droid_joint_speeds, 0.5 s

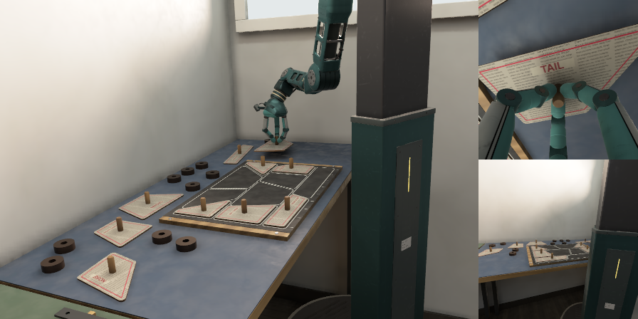R joints 17 11 81 40 -93 90, 447 -40 884, 0 0 -100, -26 -97 0, 7, tips 0 -11 151, 10 6 152, -11 6 152. Torso joints 831. Base. Camera -879 1044 1287, 80 -54 -27, -57 -82 -6

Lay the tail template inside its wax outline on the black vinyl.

[-0.48, -0.28, 0.70, -0.05, -0.03, 0.63, 0.94, 0.000, -0.006, 0.005, 0.005, 0.004, 0.007, -0.006, 0.003, 0.007, 0.000, 0.000, 0.000, 0.000]
